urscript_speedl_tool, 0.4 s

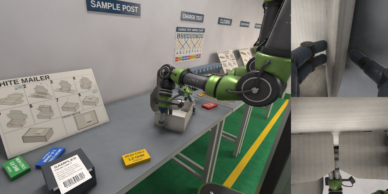R 218 399 864, -35 53 -77, 92 4 -39, 126, tips 0 -88 138, 12 75 146, -12 77 145. L 101 395 676, 10 97 22, -43 24 -87, 31, tips 0 23 144, 12 -25 146, -12 -25 146. Base. Camera 432, 0 37 93, 100 0 0

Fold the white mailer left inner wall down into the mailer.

speedl(in_tool([-0.003, -0.001, -0.005, -0.02, 0.00, 0.01]), a=5) # right
rq_move(0) # right
set_thumb([0.000, 0.000, 0.000]) # right
set_index([0.000, 0.000, 0.000]) # right
set_middle([0.000, 0.000, 0.000]) # right
speedl(in_tool([-0.002, -0.006, -0.003, 0.02, 0.00, 0.00]), a=5) # left
rq_move(236) # left
set_thumb([0.000, -0.014, -0.004]) # left
set_index([0.000, 0.015, -0.002]) # left
set_middle([0.000, 0.015, -0.003]) # left
set_base([0.000, 0.000, 0.000])
